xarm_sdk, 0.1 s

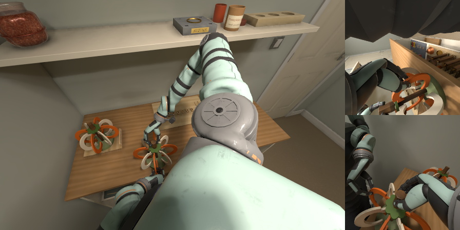R 278 -276 191, -37 34 -87, 68 73 0, 19, tips 12 23 104, 18 53 105, 3 55 105. L 206 -193 115, 52 -52 -68, 72 69 2, 1, tips 14 -30 105, 18 -44 105, 3 -43 105. Base. Head -57 49. Camera 35 -68 753, 36 -55 -76, -84 -55 0
right.set_servo_cartesian([278.4, -275.9, 190.5, -179.7, -30.1, 137.1])
right.set_gripper_position(198)
right.move_thumb(11.9, 22.8, 104.2)
right.move_index(18.2, 53.4, 105.3)
right.move_middle(3.0, 54.9, 105.4)
left.set_servo_cartesian([205.9, -192.9, 115.5, 178.2, 47.3, 132.3])
left.set_gripper_position(12)
left.move_thumb(14.0, -30.0, 104.8)
left.move_index(18.3, -44.2, 104.8)
left.move_middle(3.2, -43.4, 105.3)
base.move(0.0, 0.0, 0.0)
head.move(-57.0, 49.0)

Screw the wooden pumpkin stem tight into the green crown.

right.set_servo_cartesian([279.5, -275.4, 190.9, -180.3, -30.1, 121.8])
right.set_gripper_position(37)
right.move_thumb(14.9, 35.8, 100.2)
right.move_index(17.2, 45.4, 102.3)
right.move_middle(4.0, 49.9, 103.4)
left.set_servo_cartesian([206.2, -192.6, 115.5, 178.3, 47.4, 132.4])
left.set_gripper_position(0)
left.move_thumb(17.1, -45.2, 99.6)
left.move_index(17.8, -40.4, 103.3)
left.move_middle(3.9, -35.5, 101.0)
